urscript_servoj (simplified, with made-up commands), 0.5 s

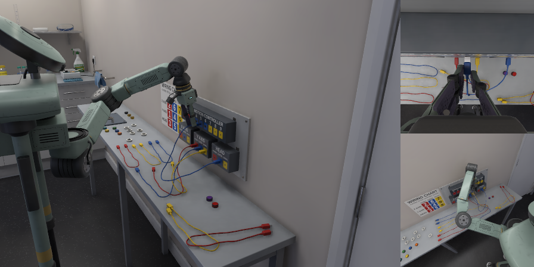R joints -64 111 62 96 75 103 136, 723 94 257, 25 2 -97, 9 -100 0, 14. Torso joints 598. Base. Camera 212 -1123 678, 39 86 -34, 91 -41 1
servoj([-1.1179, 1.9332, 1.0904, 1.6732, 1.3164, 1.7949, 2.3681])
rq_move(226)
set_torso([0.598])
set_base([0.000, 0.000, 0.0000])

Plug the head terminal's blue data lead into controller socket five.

servoj([-1.1048, 1.9322, 1.1019, 1.6532, 1.3382, 1.7801, 2.3806])
rq_move(255)
